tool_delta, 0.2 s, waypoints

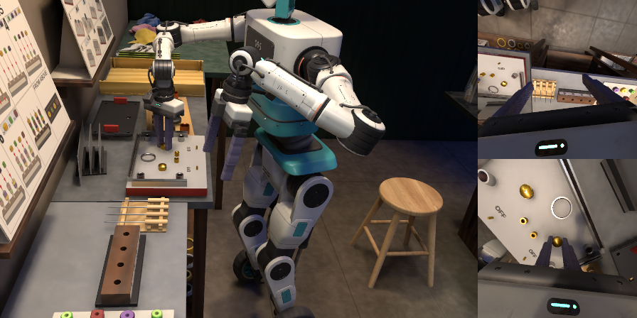R -195 755 1344, 0 100 0, -84 0 55, 24. L -15 593 991, -20 98 -8, 37 0 -93, 128. Base. Camera 806, 3 51 86, 100 -7 0

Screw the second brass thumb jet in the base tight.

R500500500500500554476 L500500500 B500500500
